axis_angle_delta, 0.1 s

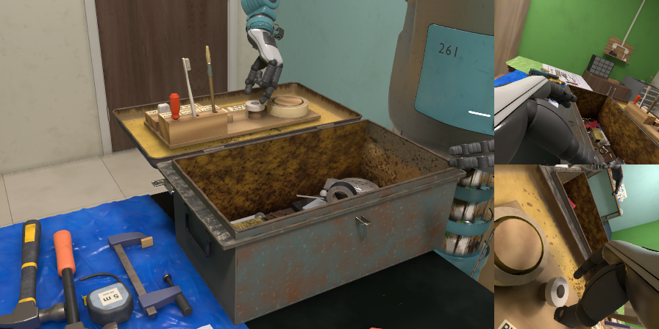R 379 -351 956, 40 -7 -91, 20 98 2, 34, tips 15 13 125, 15 80 126, 6 44 74. L 377 159 1005, 1 -92 -39, -99 4 -12, 96, tips 15 12 123, 21 -106 124, 4 -106 125. Base. Camera 1090 452 1321, -58 -68 -45, -77 64 2

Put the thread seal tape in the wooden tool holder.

right position: -0.1 0.0 -0.5; rotation: -0.28 0.96 0.00 0.5; thumb: 0.0 0.0 0.0; index: 0.0 0.0 0.0; middle: 0.0 0.0 -0.1
base: 0.0 0.0 0.0
